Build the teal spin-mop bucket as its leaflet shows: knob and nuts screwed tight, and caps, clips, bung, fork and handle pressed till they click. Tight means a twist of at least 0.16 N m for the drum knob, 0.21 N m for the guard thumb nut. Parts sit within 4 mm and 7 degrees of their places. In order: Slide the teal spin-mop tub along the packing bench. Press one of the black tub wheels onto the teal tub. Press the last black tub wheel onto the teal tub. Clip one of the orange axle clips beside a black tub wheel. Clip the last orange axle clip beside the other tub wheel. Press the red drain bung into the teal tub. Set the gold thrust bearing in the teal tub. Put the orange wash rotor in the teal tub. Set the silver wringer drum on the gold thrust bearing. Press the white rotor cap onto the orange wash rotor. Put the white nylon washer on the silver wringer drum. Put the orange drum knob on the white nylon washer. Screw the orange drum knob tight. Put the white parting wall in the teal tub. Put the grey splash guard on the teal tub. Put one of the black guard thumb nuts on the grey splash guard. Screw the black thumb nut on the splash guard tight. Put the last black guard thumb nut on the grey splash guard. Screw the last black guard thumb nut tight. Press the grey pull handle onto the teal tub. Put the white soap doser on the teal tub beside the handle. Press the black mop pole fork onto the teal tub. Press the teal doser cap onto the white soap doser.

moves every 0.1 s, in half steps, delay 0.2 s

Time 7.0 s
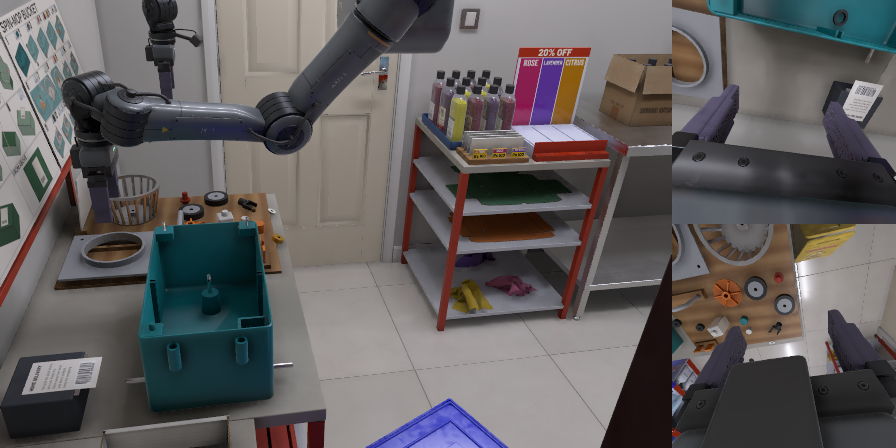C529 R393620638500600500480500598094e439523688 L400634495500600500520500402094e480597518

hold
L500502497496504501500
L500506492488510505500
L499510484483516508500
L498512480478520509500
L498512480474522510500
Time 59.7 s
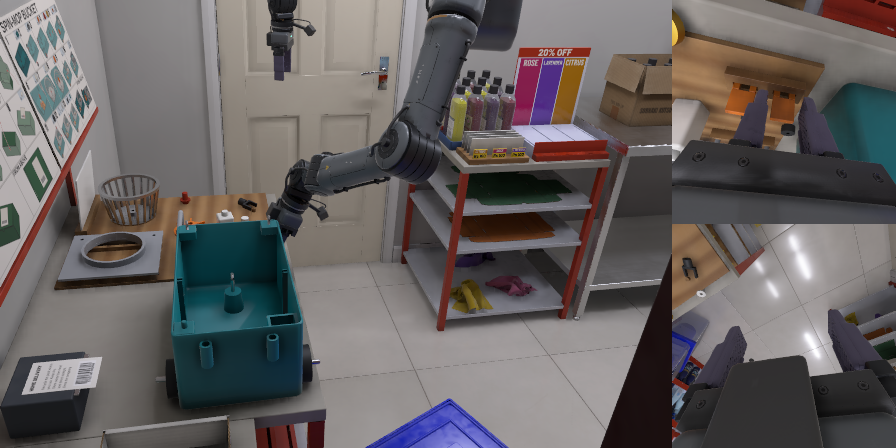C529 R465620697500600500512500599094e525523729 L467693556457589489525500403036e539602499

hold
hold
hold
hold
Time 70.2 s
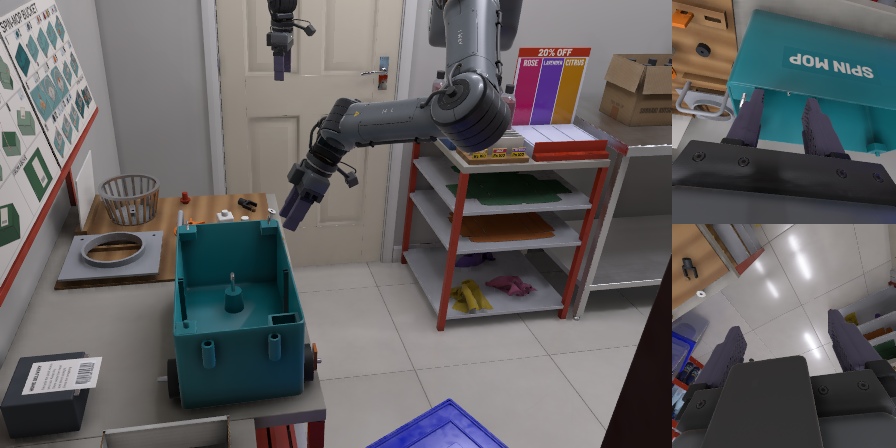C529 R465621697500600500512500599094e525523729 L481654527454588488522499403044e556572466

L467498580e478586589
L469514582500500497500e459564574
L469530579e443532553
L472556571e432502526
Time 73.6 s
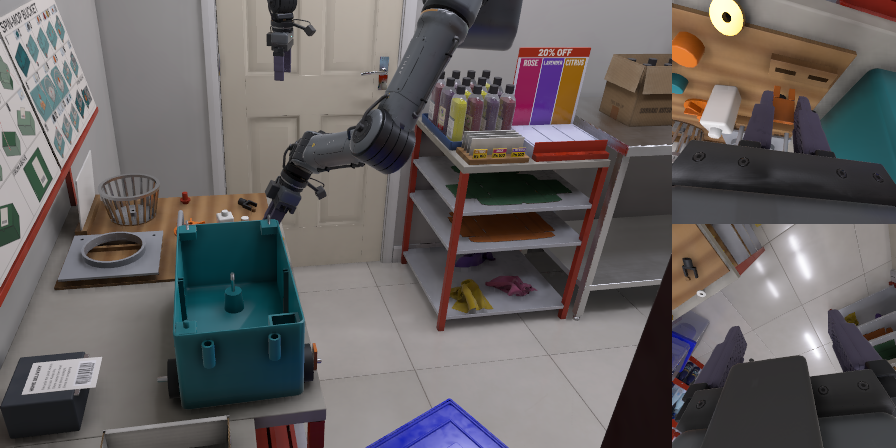C529 R465621697500600500512500599094e525523729 L465682567455589488525500403025e528598500

L500452500
L500476500
hold
hold
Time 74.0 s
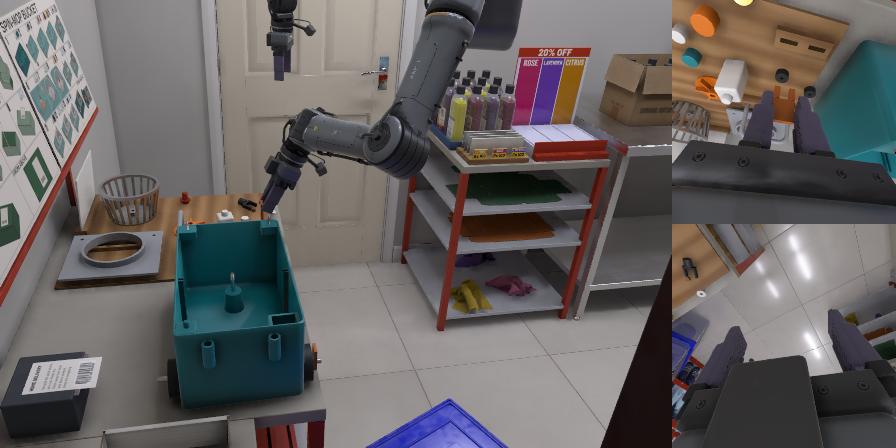C529 R465621697500600500512500599094e525523729 L465667567455589488525500403025e534600499

hold
hold
B503502493
L500498500 B508506482
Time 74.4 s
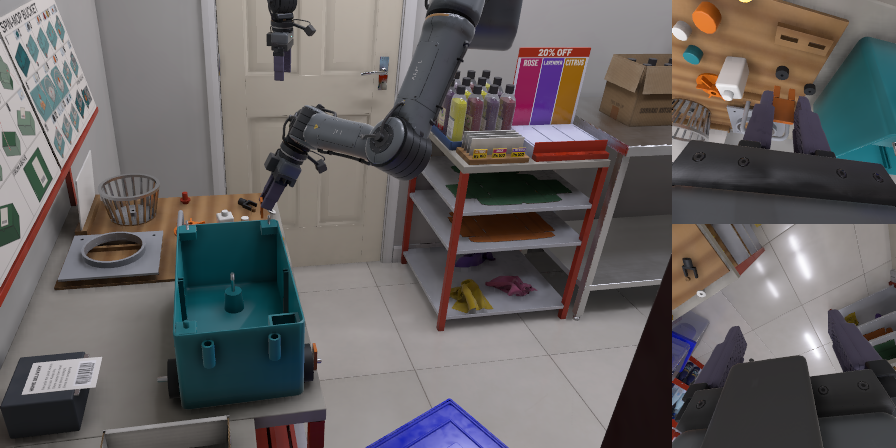C529 R465621697500600500512500599094e525523729 L465666568455589488525499403025e535600499

B515510469
B521514457
B525517446
B529520438
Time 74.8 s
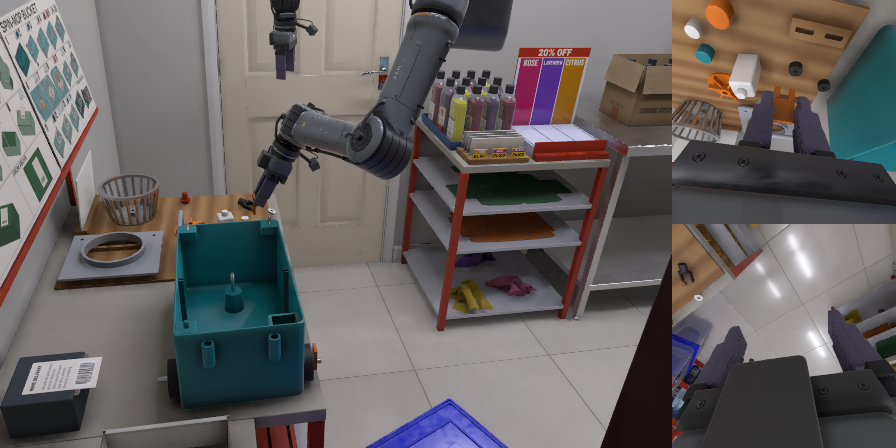C529 R467621702500600500519500598094e528523729 L458666573454589491518499402025e526600500

B532521432
B534522428
B535523427
B535523427
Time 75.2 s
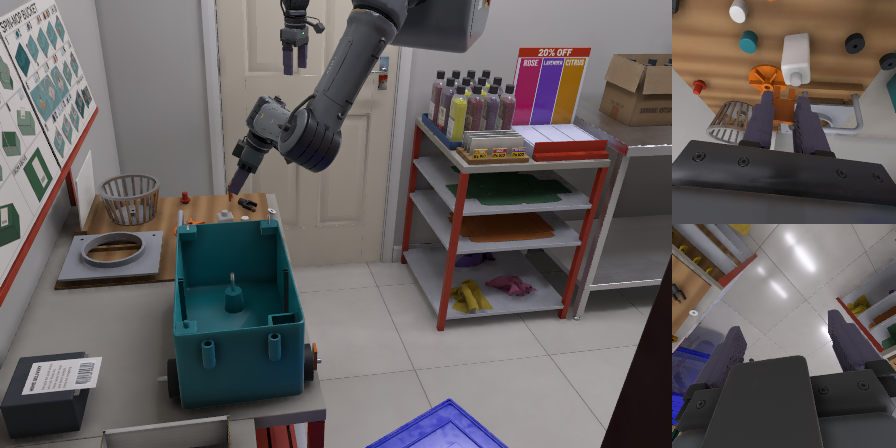C529 R475621715500600500538500593094e539523730 L440666591453589500498499400025e494600505

B533521430
B531519435
B527517444
B522515453
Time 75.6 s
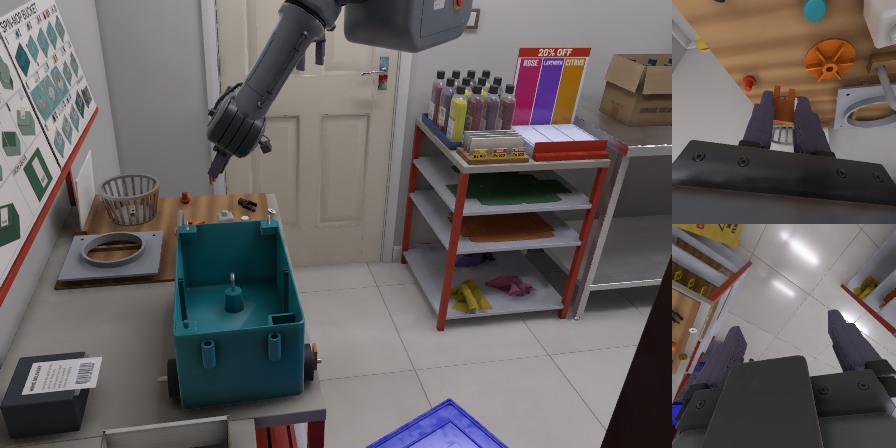C529 R486621729500600500558500582094e553523729 L425666615455589510476499403025e458600520

B516512464
L501502499 B511508475
B505503488
hold
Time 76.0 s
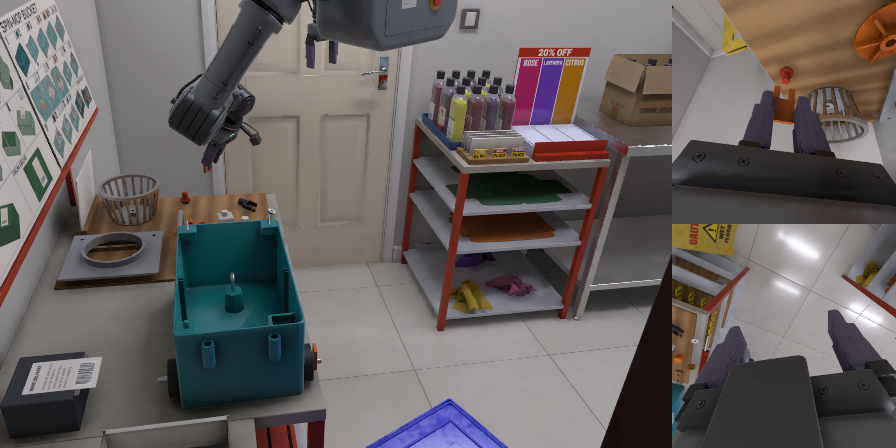C529 R495621735500600500568500573094e561523726 L419666631457589516463499407025e437600534

hold
hold
hold
hold
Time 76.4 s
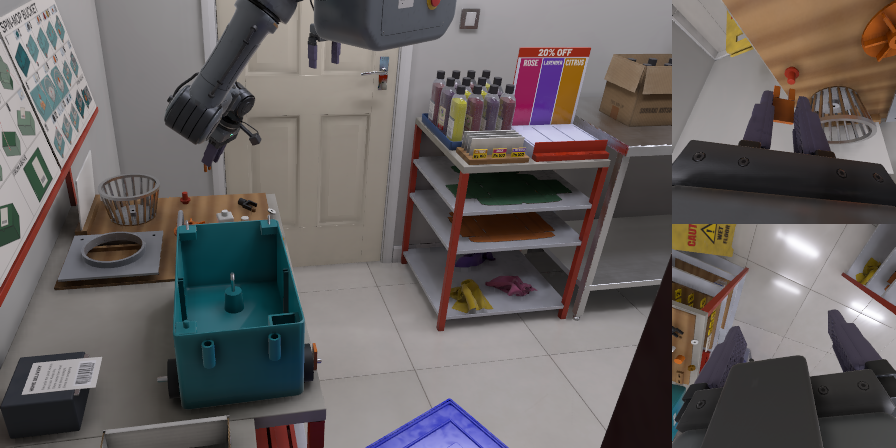C529 R496621736500600500569500572094e563523726 L419666632457589517462499407025e434600536

hold
L493500474500510500500
L485500447500520500500
L478500421500528500500
L475500409500534500500
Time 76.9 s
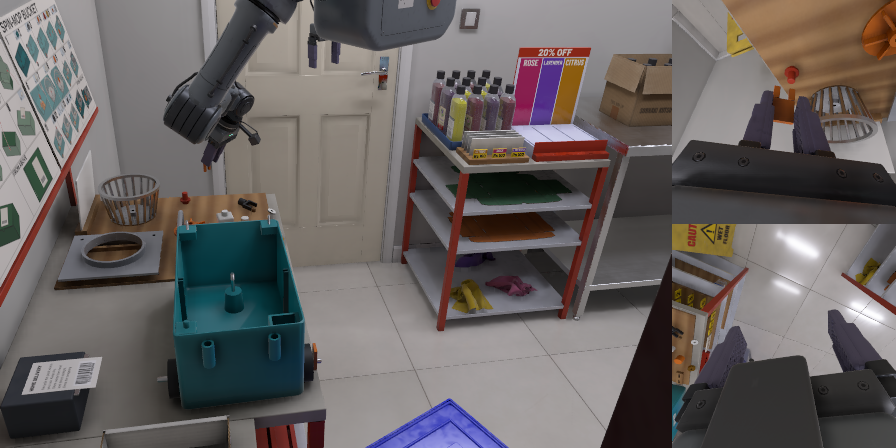C529 R496620736500600500569500572094e562523726 L418666630457589518459499409025e433599534

L473500404500538500500
L474500402500538500500
L477500402501538499500
L477500402501538499500
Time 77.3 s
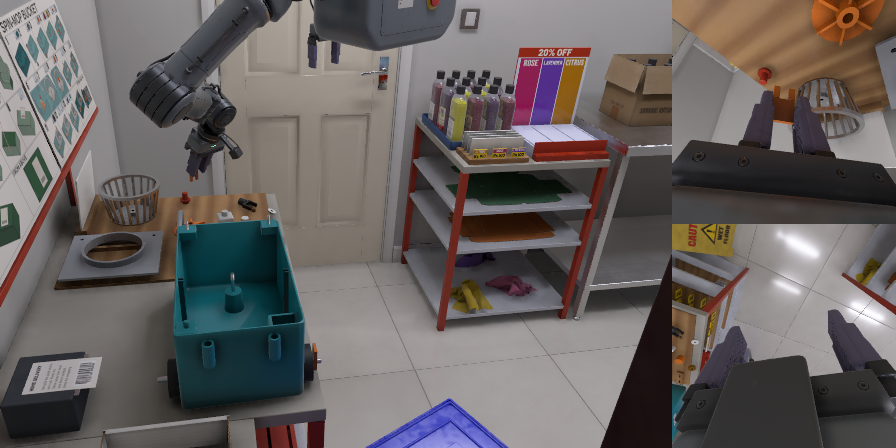C529 R496621736500600500569500572094e563523726 L412666611463588528438499421025e424582514

L480500403500536500500
L483500406500536500500
L484500407500536500500
L485500409500536500500
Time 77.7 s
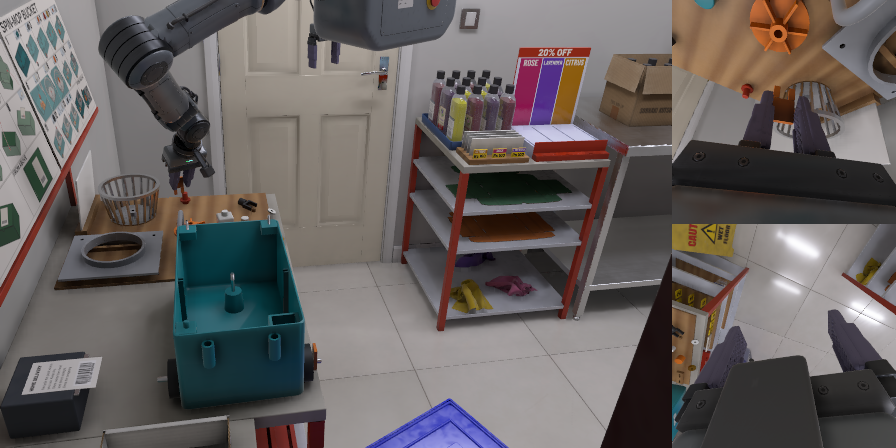C529 R496621736500600500569500572094e563523726 L407666589473589538418499442025e421560499

L488500414500534500500
L492502416500532500500
L498504413500534500500
L504506408500536500500
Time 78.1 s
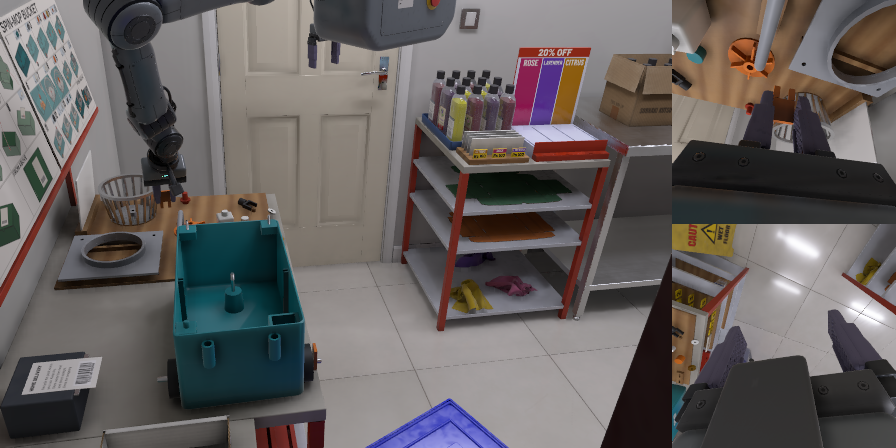C529 R496621736500600500569500572094e563523726 L403666569484589544406499467025e420543494

L505506407501536499500
L505508404501536499500
L505508404500536500500
L507506405500536500500
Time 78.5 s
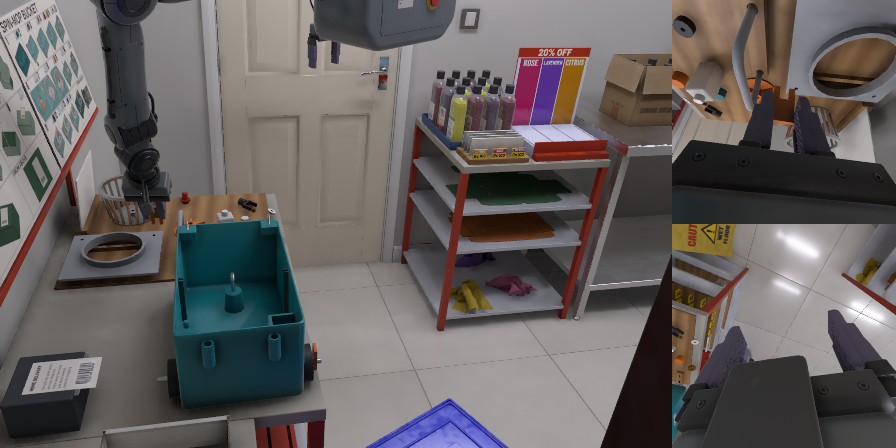C529 R496621736500600500569500572094e562523726 L403667549497588547400499494025e420534493

L510508406499538499500
L512508406499538499500
L518508409500536500500
L524508409500536500500
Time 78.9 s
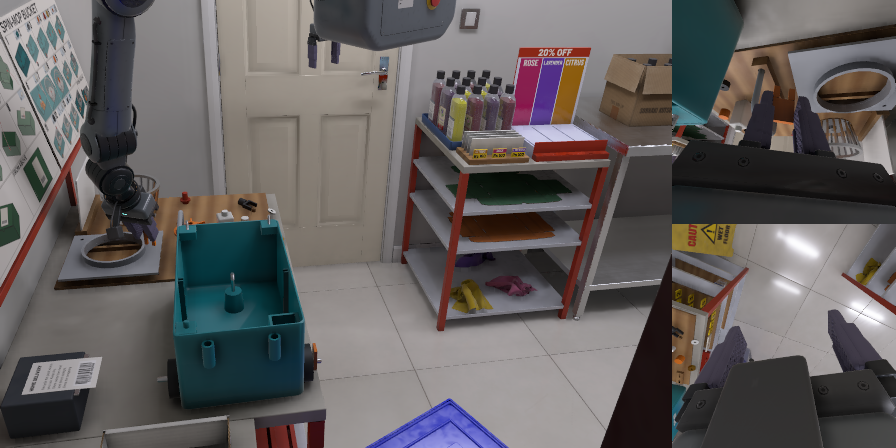C529 R496621736500600500569500572094e562523726 L405669527510588546403500523025e420532493

L526508407499538501500
L525506408499538501500
L526506407500536500500
L528508408500536500500
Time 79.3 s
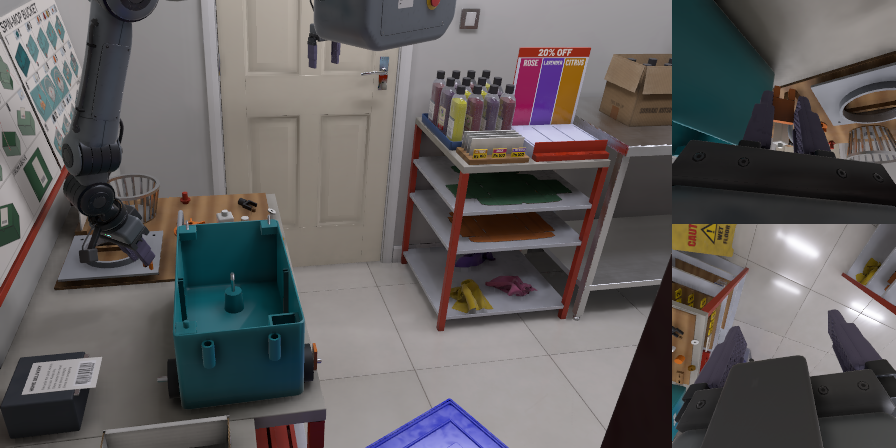C529 R496621736500600500569500572094e562523726 L409670506523588541413499550025e420534492

L532508410499538499500
L535506410499538499500
L538508410500536500500
L538508410500536500500
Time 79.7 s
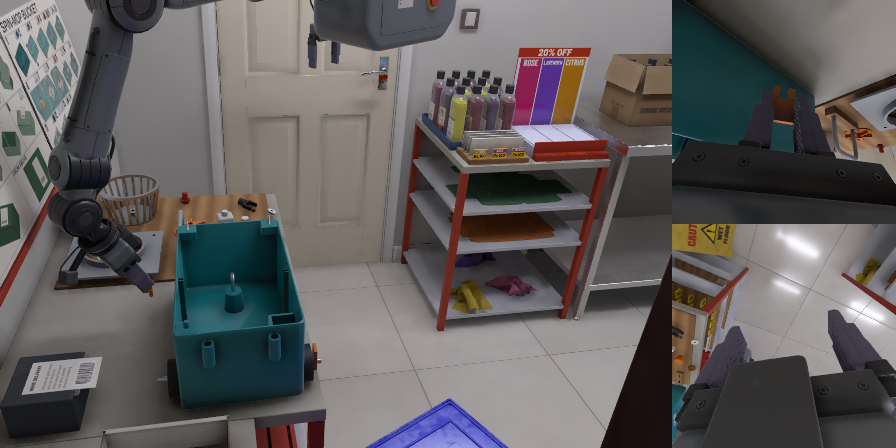C529 R496621736500600500569500572094e562523726 L415672486534588533431500572025e422539491

L539506409500538500500
L538506410499538501500
L534506416499534501500
L533508425500530500500
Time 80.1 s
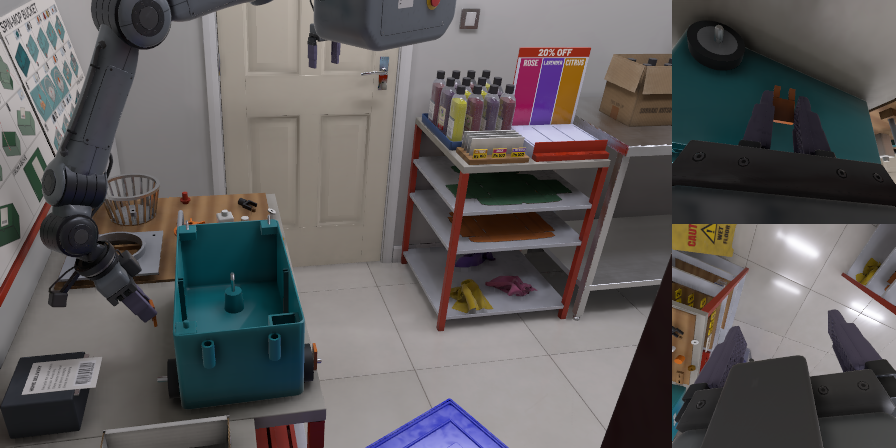C529 R496621736500600500569500572094e562523726 L423673465542588522454499589025e425546490

L523516445500524500500
L513522467499516499500
L506514486
hold
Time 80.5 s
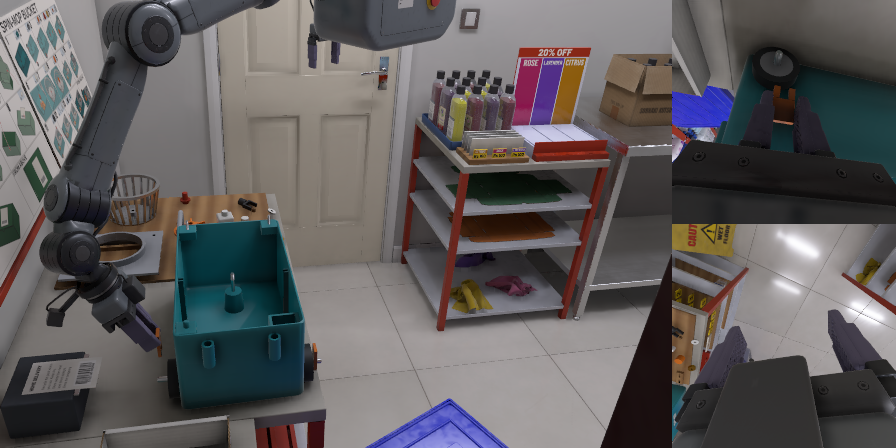C529 R496621736500600500569500572094e562523726 L430675449545588512476499597025e428553489

L499500499
hold
hold
hold
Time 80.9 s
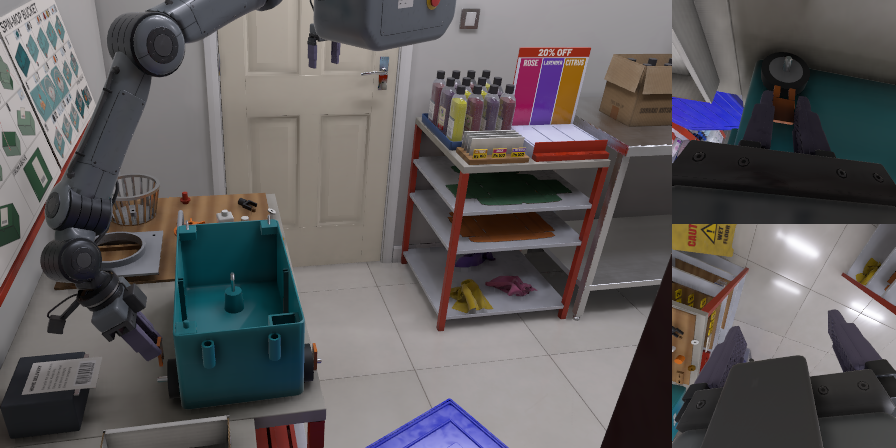C529 R496621736500600500569500572094e562523726 L431677447546588510479500598025e429556490

hold
L500510500501500501500
L501520499
L501522499
L499516499499500501500
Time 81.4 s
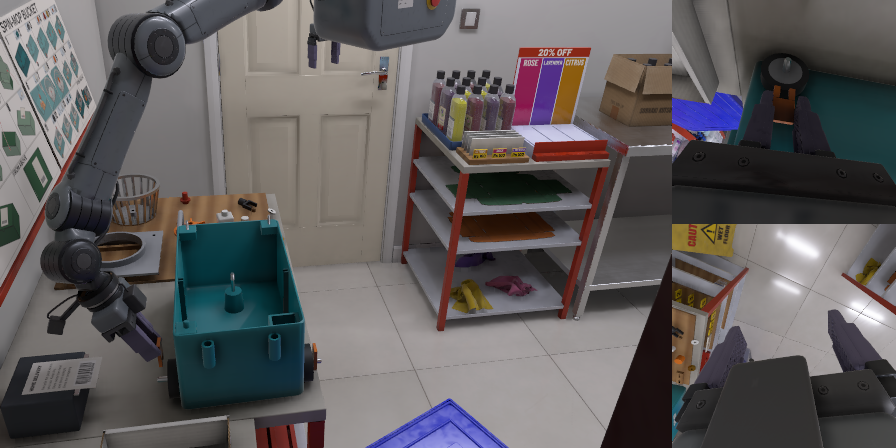C529 R496621736500600500569500572094e562523726 L431678447546588511478500598025e429557490

L499508499
L500502500
hold
hold
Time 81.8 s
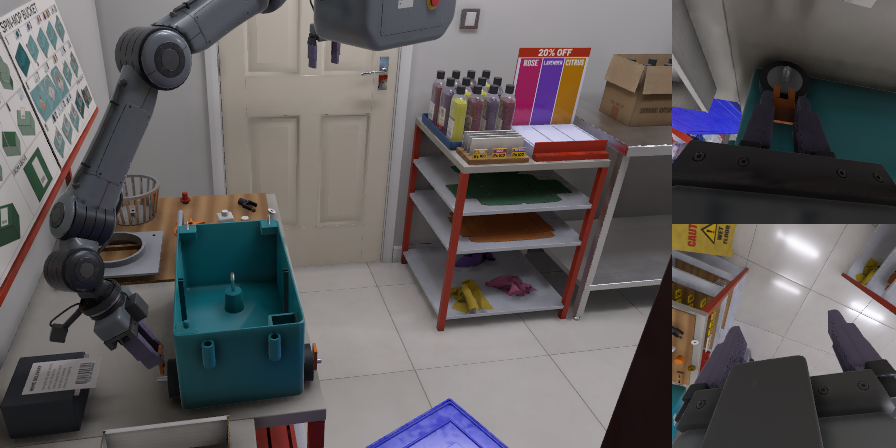C529 R496621736500600500569500572094e562523726 L431682447545589510478500598025e431562490

hold
hold
hold
L501500499
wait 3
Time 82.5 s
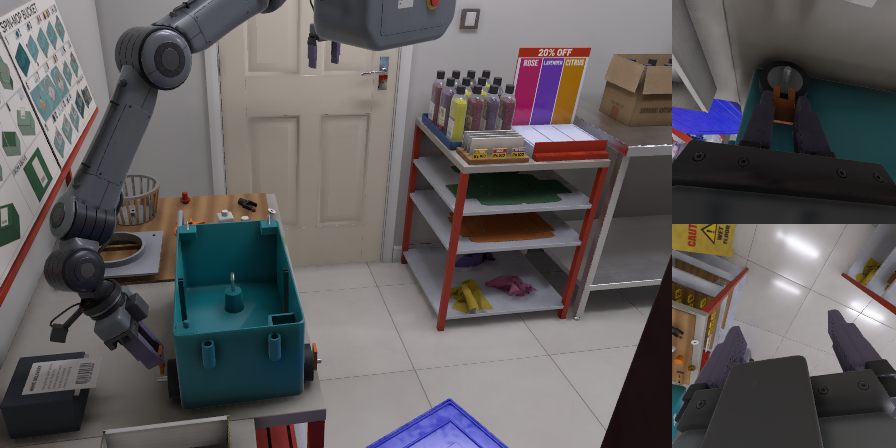C529 R496621736500600500569500572094e562523726 L431682447545589510478500598025e431562490

L500502500
L500506500
L499510501
L499512501
L500510500
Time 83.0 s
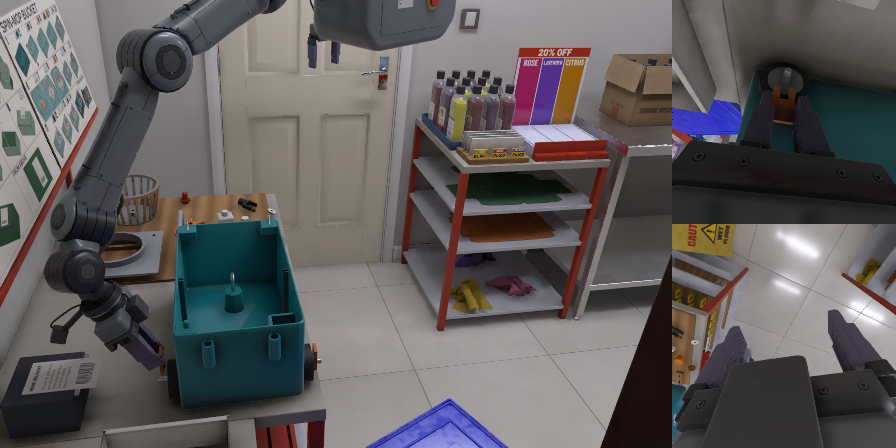C529 R496621736500600500569500572094e562523726 L431683447545589510478500598025e431563491

L500510500
L499510499
L500512500
L501510501
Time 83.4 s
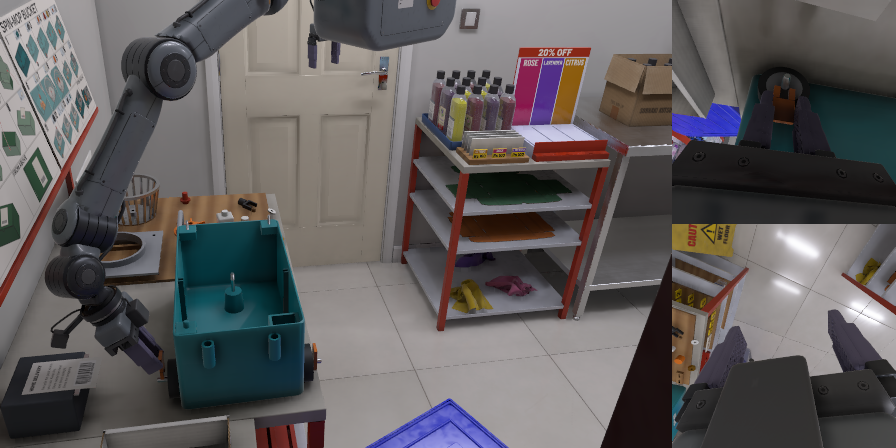C529 R496621736500600500569500572094e562523726 L431685447545589510478500598025e432566492

L500510500
L500510500
L500510500
L500510500
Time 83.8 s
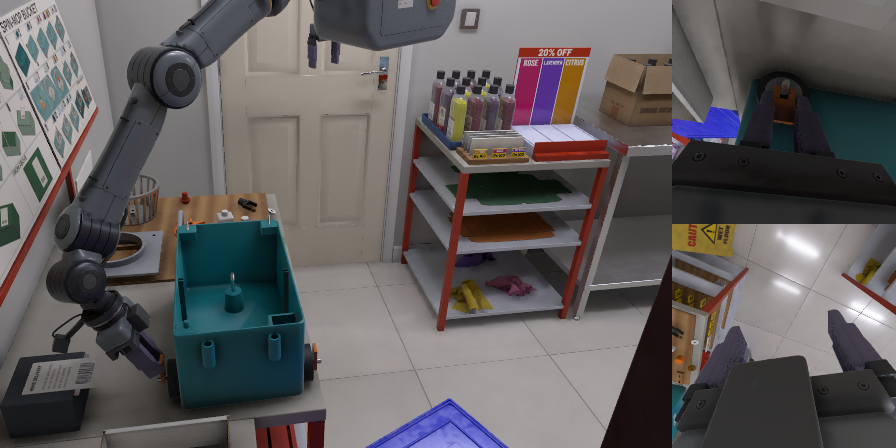C529 R496621736500600500569500572094e562523726 L431687447545588510478500598025e434570493

L500510500
L500512500
L500512500
L499510499
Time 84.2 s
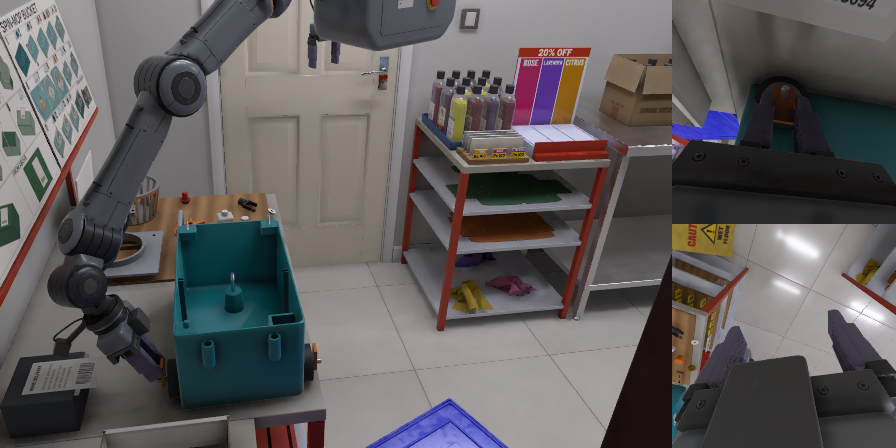C529 R496621736500600500569500572094e562523726 L431689447545588510478500598025e435574494

L497512497
L497518497e528540513
L497522497e536542511
L497522500e534534508
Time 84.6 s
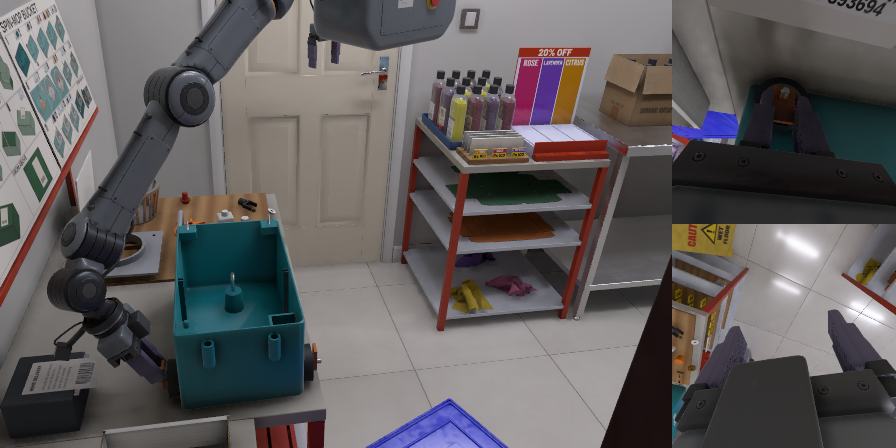C529 R496621736500600500569500572094e562523726 L431690447547587511478499598025e438579497

L500522500e520520504
Le510510502
hold
hold
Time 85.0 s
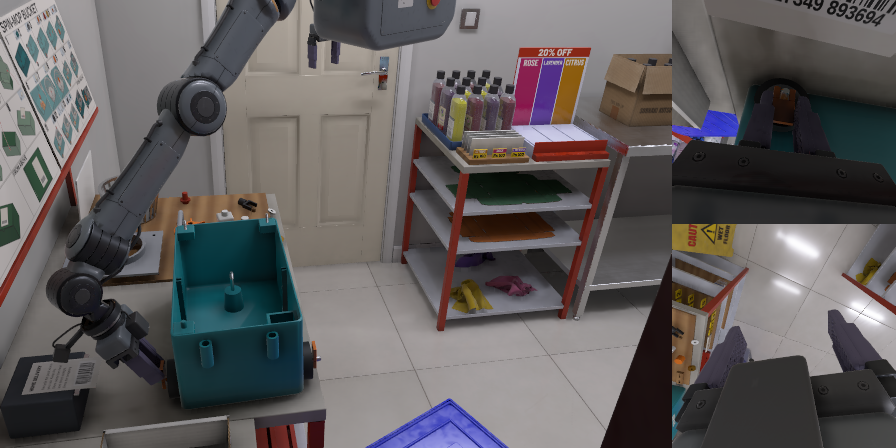C529 R496621736500600500569500572094e562523726 L431691447548587511478499598025e443584498

L500512500e480476486
L501504501498500507510e462446478
L500502500e474462486
Le492488494
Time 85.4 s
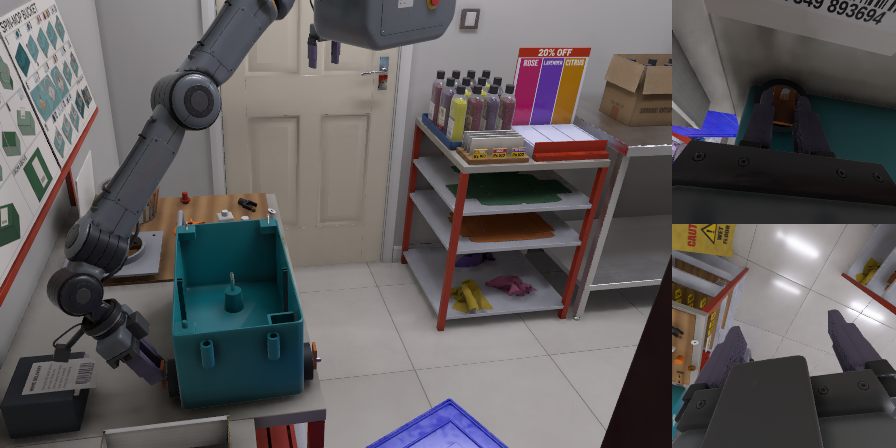C529 R496621736500600500569500572094e562523726 L431691447547587511478500598025e441581497

hold
hold
hold
hold
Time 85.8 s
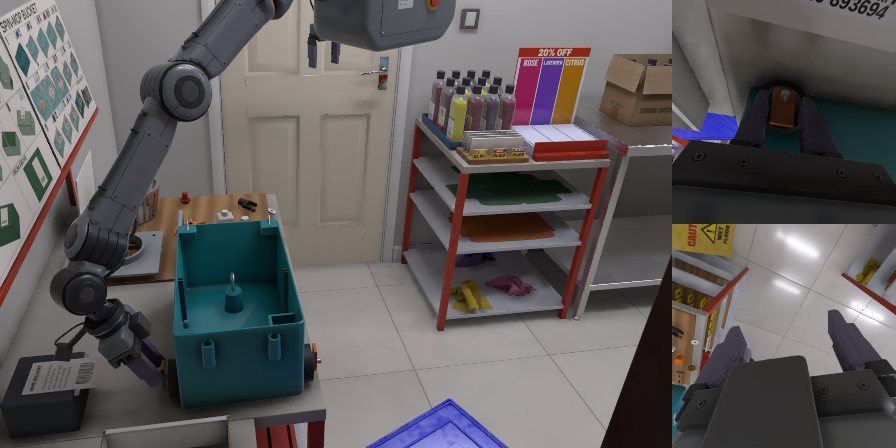C529 R496621736500600500569500572094e563523726 L431691447546588511478500597035e437577495

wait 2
L493486498500500497500
L483470499
L475460509500500497500
L476458524
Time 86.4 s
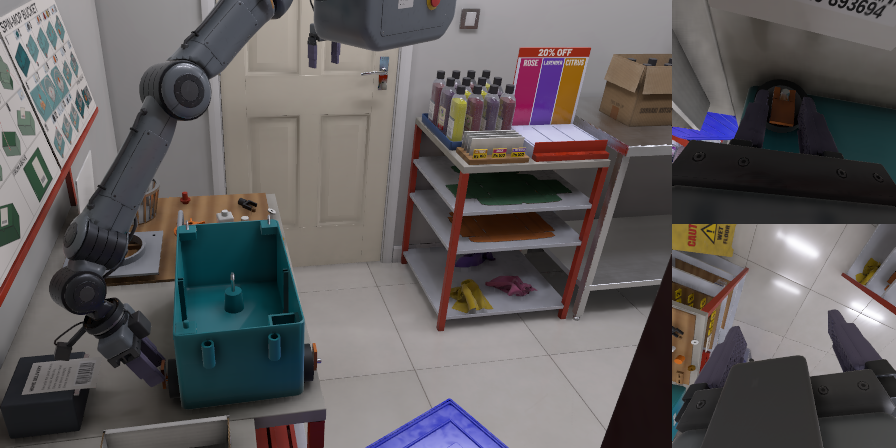C529 R496621736500600500569500572094e562523726 L431690447546588511478500597035e437576495

L482460551501496499500
L487462576500492500500
L488464591499492501500
L489462599500494503500
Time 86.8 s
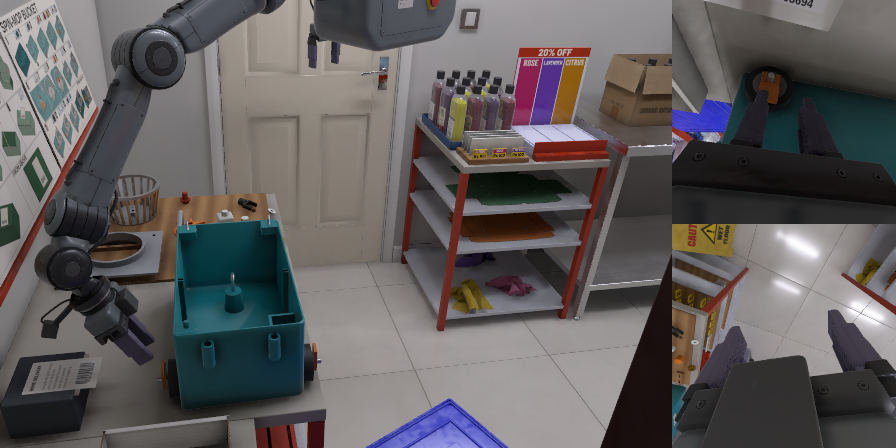C529 R496621736500600500569500572094e563523726 L425681453547588512477500597035e426560493

L487460600501494501500
L486460598500492500500
L486462598500492500500
L486464596500492503500
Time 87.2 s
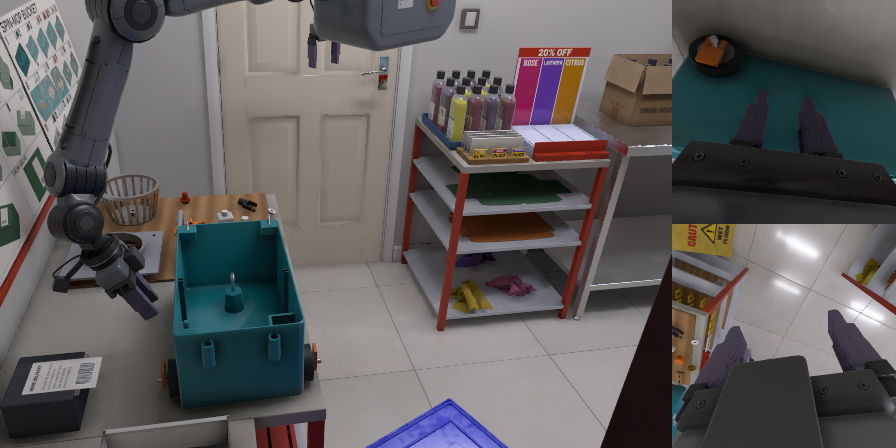C529 R496621736500600500569500572094e562523726 L423672473544589513472500596035e421541492

L486466590500494503500
L488468586501494501500
L487472587501492501500
L487476587499492501500
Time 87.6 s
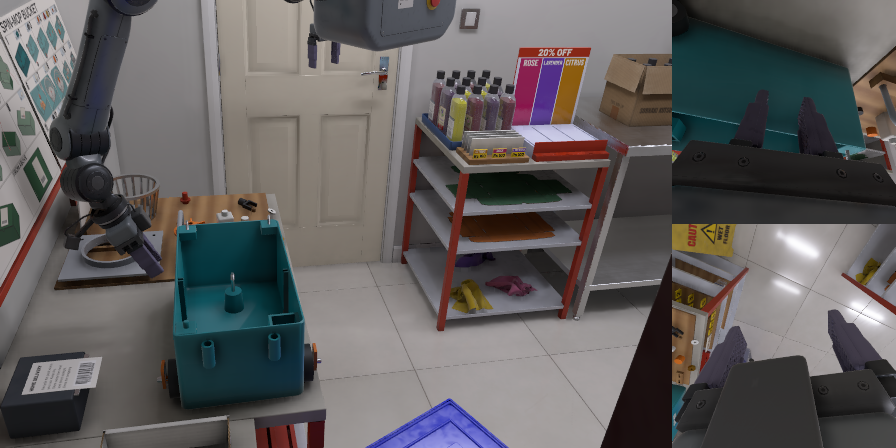C529 R496621736500600500569500572094e562523726 L420664494542590515466500594035e422530490

L486484590499494501500
L488490591500494503500
L488496591500492503500
L486500590501492501500
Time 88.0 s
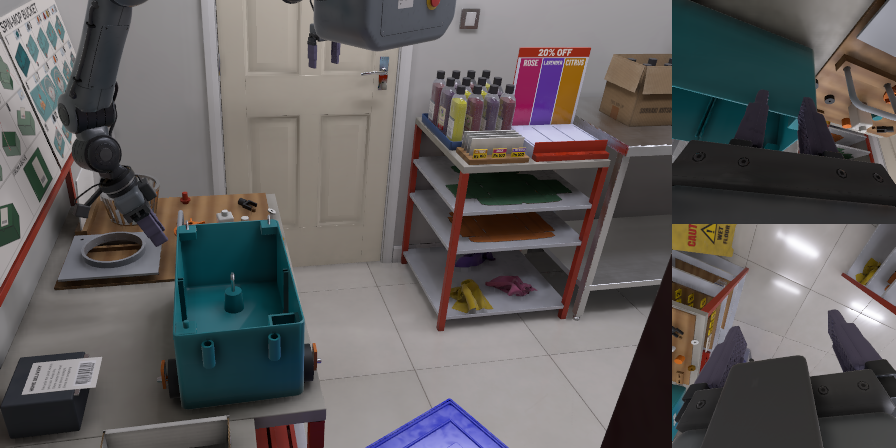C529 R496621736500600500569500572094e562523726 L417658514539590516461500592035e423527490

L486504593501494501500
L486506593499494501500
L486512598497492503500
L484518603497492503500
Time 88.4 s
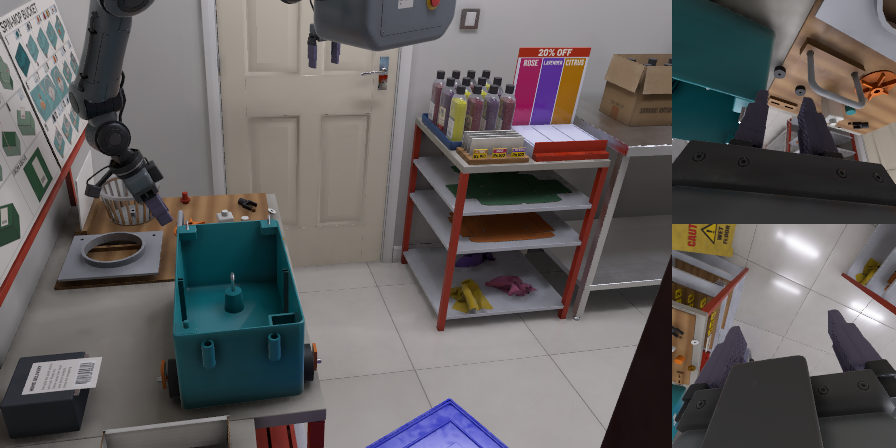C529 R496621736500600500569500572094e562523726 L415658534537591518456499590035e420532492

L484520603500492503500
L484520603500492503500e470550548
L484520603498492504500
L481518605498492504500
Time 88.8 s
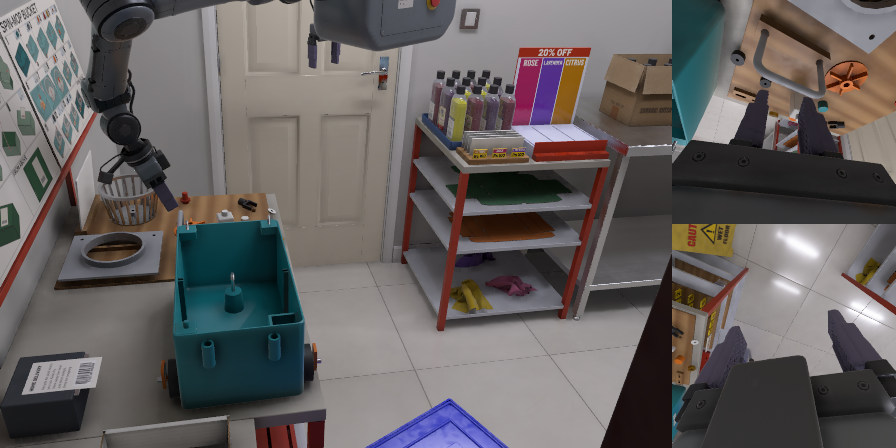C529 R496621736500600500569500572094e562523726 L412662557534592519451500587035e415544499

L486522601497492503500
L484524603497494503500
L484526603500494503500
L484528603500492503500
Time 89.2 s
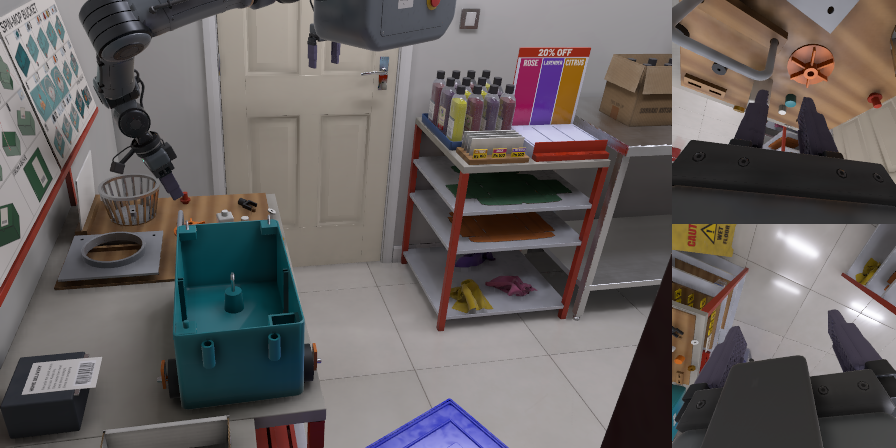C529 R496621736500600500569500572094e562523726 L408666580531593520446500584035e409555512

L486530598497492503500
L486530601498492504500
L484532600498492504500
L485532597497492503500
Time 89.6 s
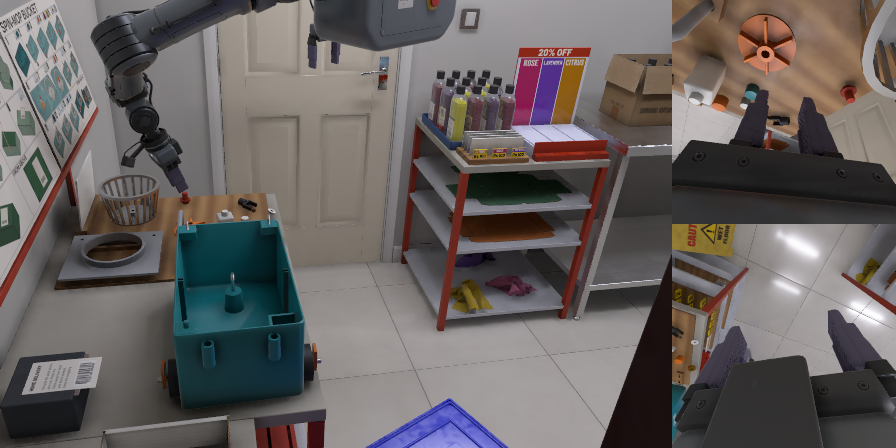C529 R496621736500600500569500572094e562523726 L405672603528594520441500581035e406567531

L486530596497492503500
L488528589500494503500
L491522567500496503500
L492516548500496503500
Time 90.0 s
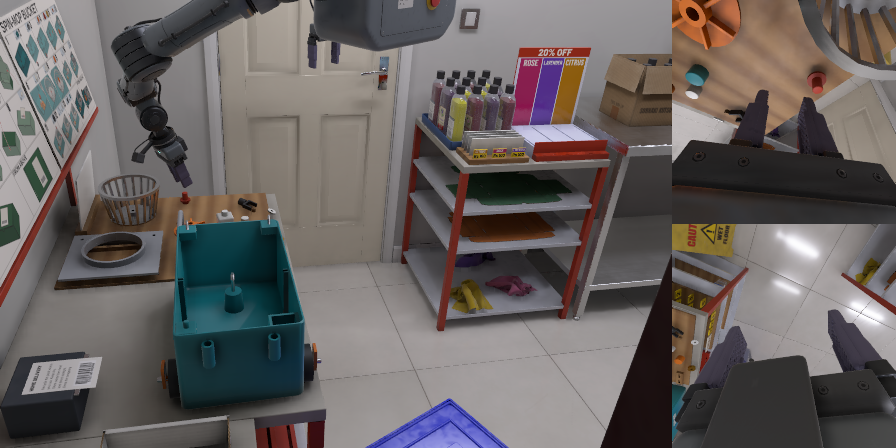C529 R496621736500600500569500572094e562523726 L402679625525595520436501577035e407575553

L493508525
L498502507
hold
hold
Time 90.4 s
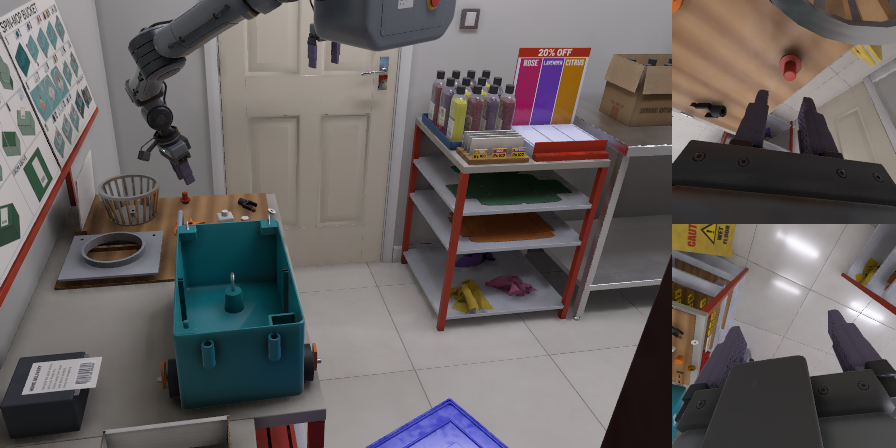C529 R496621736500600500569500572094e562523726 L401683637523595521434500575035e410577565

L496518498
L492538497499498501500
L495546497
L499548499
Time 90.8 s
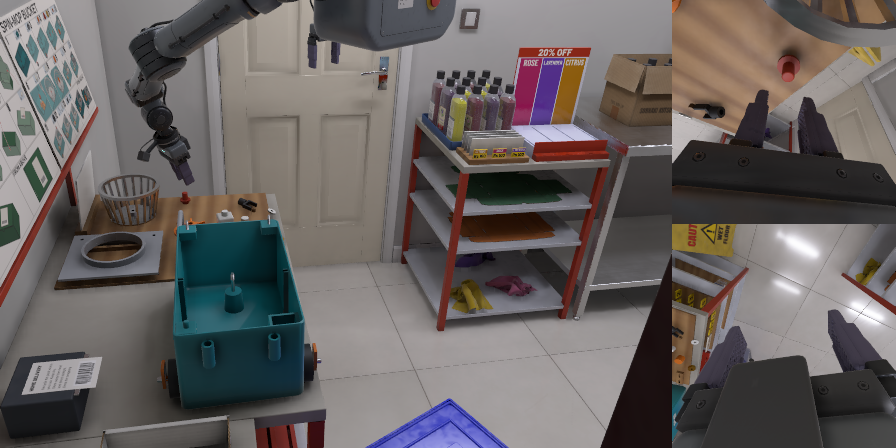C529 R496621736500600500569500572094e563523726 L400685636523595521434499575035e411578566

L499542499500500500500
L500532500500500500465
L499516501500500500500
hold
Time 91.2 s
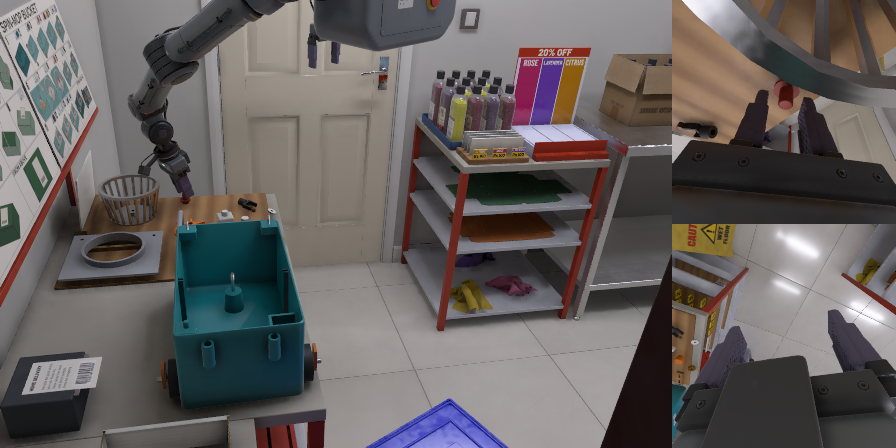C529 R496621736500600500569500572094e562523726 L399695636523595520434500575035e416582574

L500500500
hold
hold
hold
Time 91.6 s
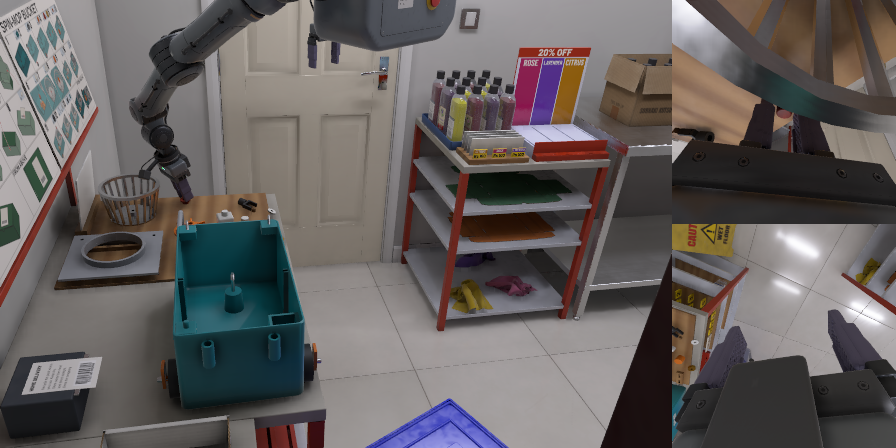C529 R496621736500600500569500572094e562523726 L399697636523595520434500575017e417583576

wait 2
L502480493500498500500
L505460485500494500500
L510454457500484500500
L519458435500474500500e473482374
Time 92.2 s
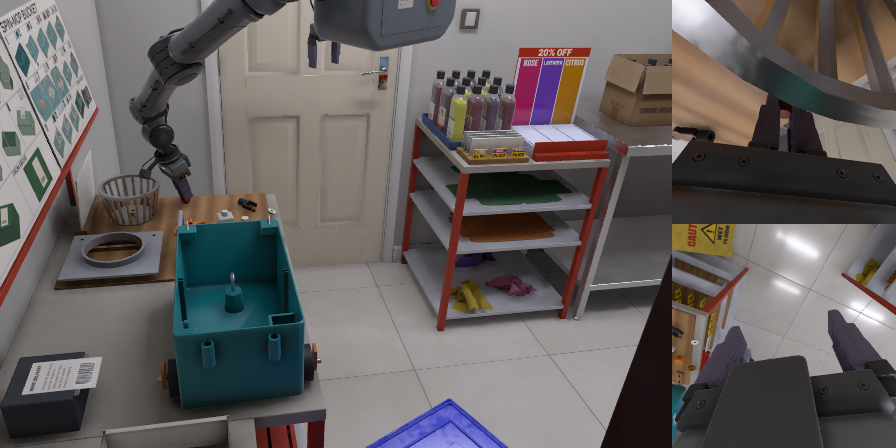C529 R496621736500600500569500572094e563523726 L400695636523595520433500574015e416582573

L526458418501470499500
L526456415501468499500
L526456412501466499500
L529456412501466499500
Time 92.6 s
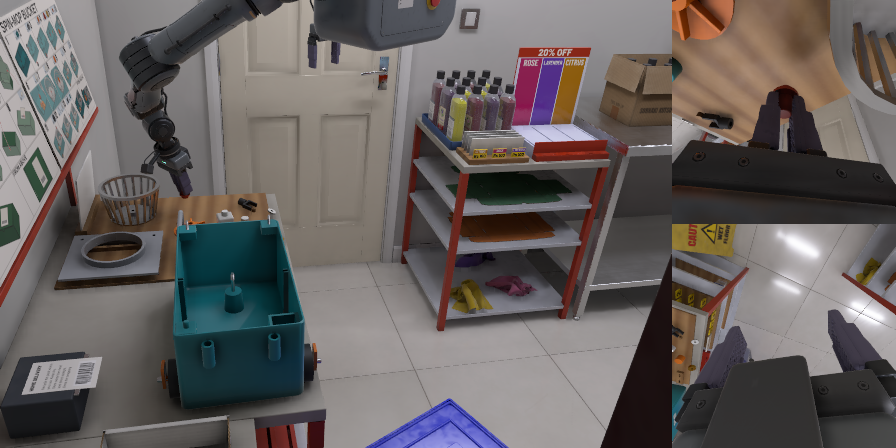C529 R496621736500600500569500572094e563523726 L403685622518595524421500562015e410578547

L529456412501466499500
L528456411500466497500
L528458411499466499500
L526458412500466500500
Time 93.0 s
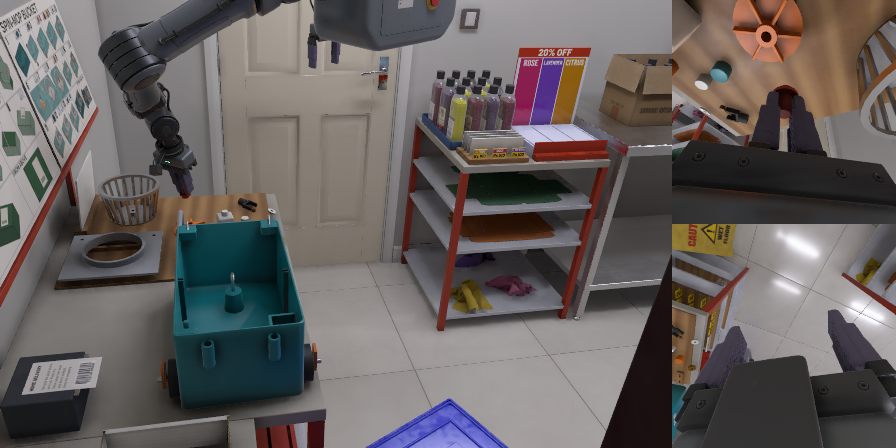C529 R496621736500600500569500572094e563523726 L409675602511595528408499538015e411569520

L525460414500468500500
L523462415500468500500
L525464416501468499500
L526466412501466499500
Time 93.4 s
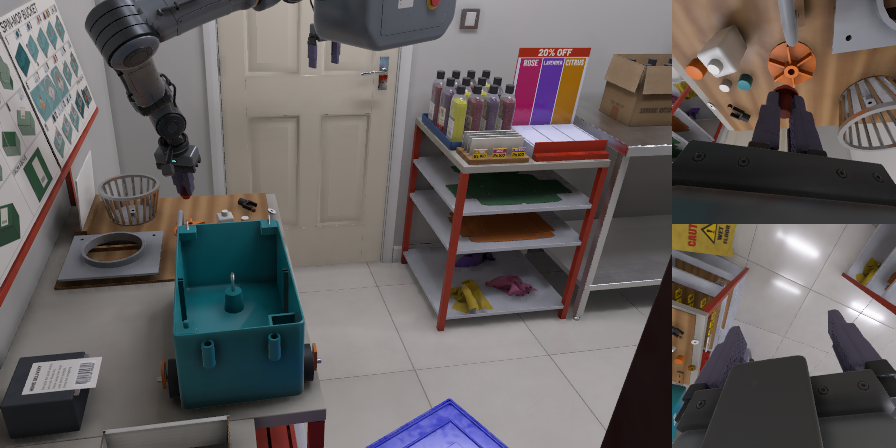C529 R496621736500600500569500572094e563523726 L414666582504595530401500513015e415553502

L526466407500466500500
L526466407500466500500
L525466405500464500500
L527466404500464500500e526422487
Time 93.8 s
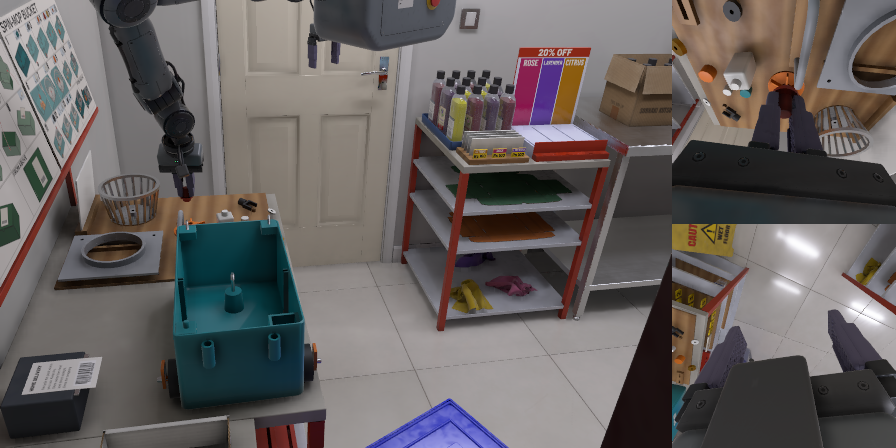C529 R496621736500600500569500572094e563523726 L420658562496595530401500487015e420533493

L526466407501466501500
L525468411501466501500
L523480418500470500500
L521494430500474500500
